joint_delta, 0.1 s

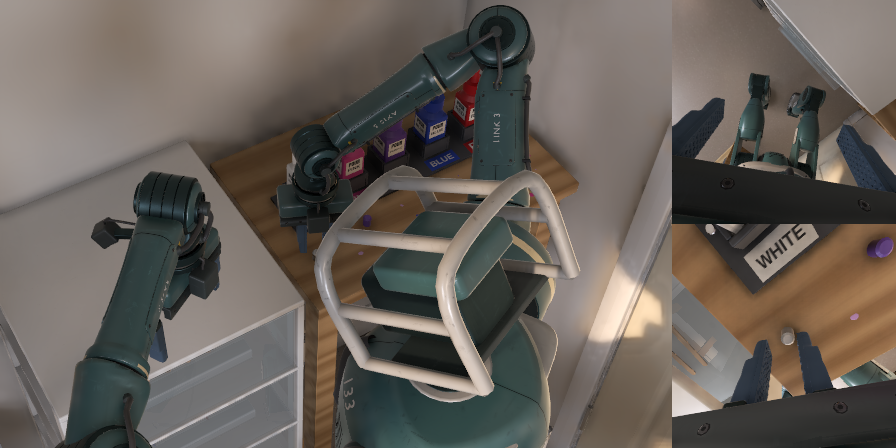R joints -25 129 17 128 -68 60 -78, 344 -287 39, -1 0 -100, -82 -57 1, 26. L joints 137 24 -97 98 -46 97 -106, 348 58 274, 0 0 -100, 0 -100 0, 110. Torso joints 266. Base. Camera -120 653 1336, 27 -59 -77, -89 -45 3

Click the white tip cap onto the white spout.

R491497490506482487507500 B500500500
